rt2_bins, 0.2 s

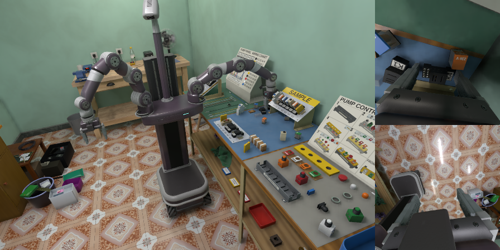R 240 -495 141, 0 0 -100, 0 -100 0, 94. L 175 736 21, 9 5 -99, -7 100 4, 86. Base. Camera 1386 -256 776, -83 22 -51, 31 94 -10

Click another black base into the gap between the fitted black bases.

0 128 128 128 128 128 128 0 128 128 127 129 128 128 21 128 128 128
